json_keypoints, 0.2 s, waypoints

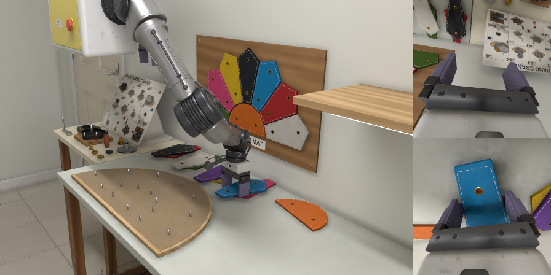R 323 -350 22, 0 0 -100, 5 100 0, 85. L 346 254 378, 0 0 -100, 0 100 0, 94. Base. Camera -551 -1387 639, 56 77 -31, 81 -59 0
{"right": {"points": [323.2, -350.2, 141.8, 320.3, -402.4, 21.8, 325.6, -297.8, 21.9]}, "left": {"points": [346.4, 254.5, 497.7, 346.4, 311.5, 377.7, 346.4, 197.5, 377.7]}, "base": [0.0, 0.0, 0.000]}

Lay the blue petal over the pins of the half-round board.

{"right": {"points": [322.4, -349.5, 148.8, 319.8, -395.4, 28.9, 324.4, -303.6, 28.8]}}
